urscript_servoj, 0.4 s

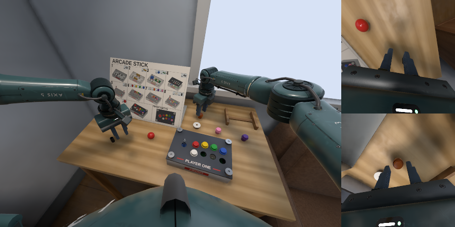R joints 85 12 -104 43 -82 76 -12, 619 -149 48, 0 0 -100, 66 -75 0, 40. L joints 102 48 -117 110 -88 71 -81, 428 212 92, 0 -1 -100, -64 77 0, 27. Torso joints 362. Base. Camera 112 2 515, 72 2 -69, 3 -100 0
servoj([1.4833, 0.2147, -1.8217, 0.7426, -1.4333, 1.3265, -0.2040]) # right
rq_move(162) # right
servoj([1.7883, 0.8395, -2.0342, 1.9204, -1.5290, 1.2360, -1.4050]) # left
rq_move(193) # left
set_torso([0.362])
set_base([0.000, 0.000, 0.0000])

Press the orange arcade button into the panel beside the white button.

servoj([1.4569, 0.2014, -1.8224, 0.7120, -1.4363, 1.3060, -0.2186]) # right
rq_move(218) # right
